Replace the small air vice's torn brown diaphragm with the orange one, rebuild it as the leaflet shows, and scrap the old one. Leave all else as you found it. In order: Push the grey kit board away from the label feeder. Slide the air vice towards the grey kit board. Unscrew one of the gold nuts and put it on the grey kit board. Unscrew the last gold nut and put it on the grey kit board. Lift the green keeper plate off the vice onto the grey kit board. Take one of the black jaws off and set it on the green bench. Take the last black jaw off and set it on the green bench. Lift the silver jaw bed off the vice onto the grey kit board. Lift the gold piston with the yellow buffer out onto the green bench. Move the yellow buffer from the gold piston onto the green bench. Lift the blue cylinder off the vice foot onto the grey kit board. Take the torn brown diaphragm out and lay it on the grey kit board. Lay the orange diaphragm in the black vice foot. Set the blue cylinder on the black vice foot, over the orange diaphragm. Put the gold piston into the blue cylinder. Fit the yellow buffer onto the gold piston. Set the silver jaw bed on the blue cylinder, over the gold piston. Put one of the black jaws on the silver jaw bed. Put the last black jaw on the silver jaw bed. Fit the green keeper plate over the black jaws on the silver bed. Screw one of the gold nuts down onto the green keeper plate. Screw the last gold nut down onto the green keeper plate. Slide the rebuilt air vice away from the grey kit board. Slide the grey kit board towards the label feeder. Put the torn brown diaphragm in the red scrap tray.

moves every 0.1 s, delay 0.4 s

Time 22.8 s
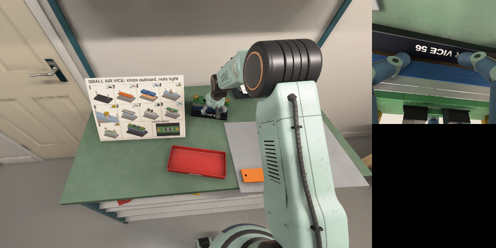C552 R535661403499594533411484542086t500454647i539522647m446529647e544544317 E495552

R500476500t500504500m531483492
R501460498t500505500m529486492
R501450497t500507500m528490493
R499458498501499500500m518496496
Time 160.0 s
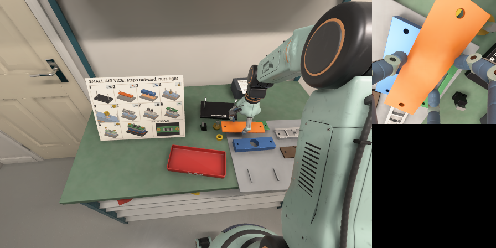C552 R563645370501600500501500600066t500452647i533519646m468518646e557527304 E495552

R483497545501502500500
R483498544501502500500
R486498538501502500500
R489499528
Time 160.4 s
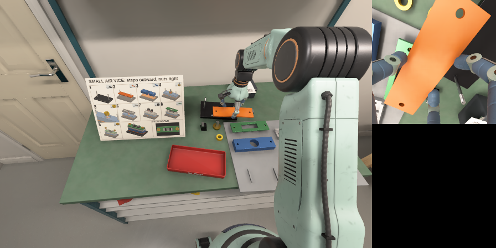C552 R555643391500600500504500600066t500452647i533519646m468518646e553539315 E495552

R493499517
R498500507
hold
hold
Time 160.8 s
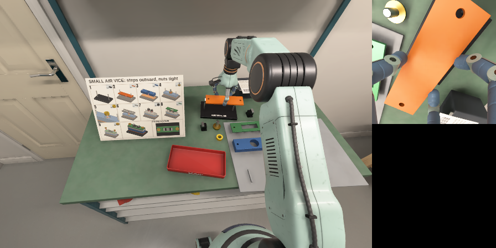C552 R548642409500600500507500600066t500452647i533519646m468518646e550556326 E495552

R500499500
R499501500
R498505500
R498508500
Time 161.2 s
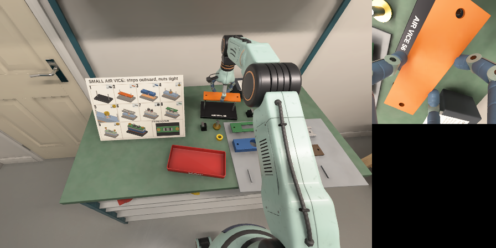C552 R546642414500600501507499600066t500452647i533519646m468518646e549562328 E495552

R499508501
R500505500
R501502500
hold
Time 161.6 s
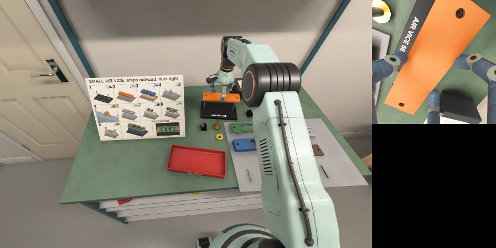C552 R545643414500600501507499600066t500452647i533519646m468518646e549562329 E495552

hold
hold
R500507500
R500515500
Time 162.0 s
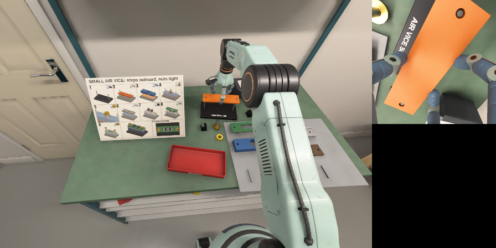C552 R545645414500600501507499600066t500452647i533519646m468518646e549563329 E495552

R500521500
R500525500
R500527500
R500526500
R500522500
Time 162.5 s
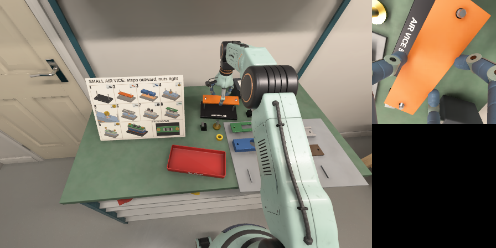C552 R546648414500600501507499600066t500452647i533519646m468518646e549564329 E495552

R500516500t500509499i499495500m502495499
R500509500t500503500i500498500m501498500
R500503500t500499500i501500500m499500500
Rt500497500i503501500m497501500
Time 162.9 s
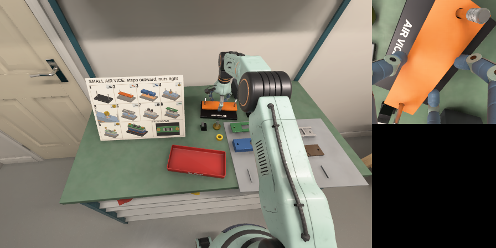C552 R545660414500600501507499600066t500452647i533519646m468518646e549570331 E495552

Rt500495500i505502500m495502500
Rt500487500i517509500m482510500
Rt500490500
Rt500498500i510506500m489506500
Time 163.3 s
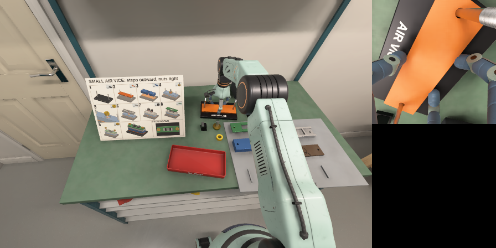C552 R545664414500600501507499600068t500451647i533519646m468519646e549572332 E495552

R500499500t500504500i503502500m497502500
R500491500
R500480499
R502467497
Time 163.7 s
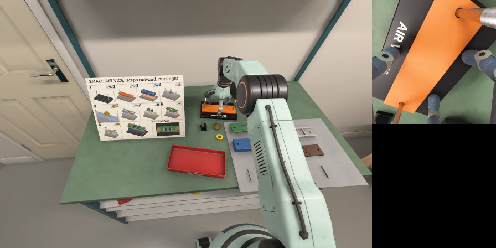C552 R545664414500600501507499600095t500440647i546526647m454526647e549572332 E495552

R505458492500499500500
R510456484
R515460475500498500500
R520471466499497500500
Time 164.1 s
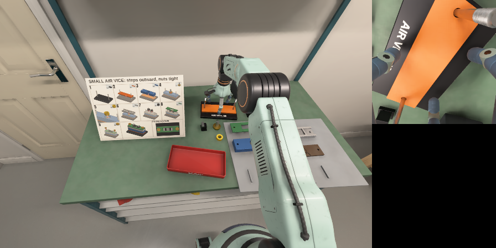C552 R545660414500600501507499600098t500443647i549528647m451528647e549570331 E495552

R523482460499497500500
R525494457499497500500
R526502456499496500500
R526508457498496500500
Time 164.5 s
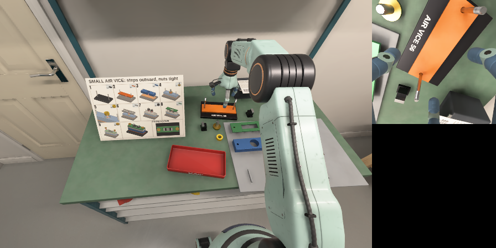C552 R550642407500600502505498600098t500443647i549528647m451528647e551552324 E495552

R526512457498497500500
R525516458499497500500
R524518459499497500500
R523520460499497500500
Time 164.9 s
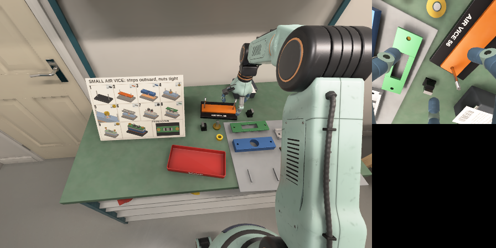C552 R561639389500600502500498600098t500443647i549528647m451528647e556535312 E495552

R521520463499497499500
R517516472500497499500
R511512480
R505507490
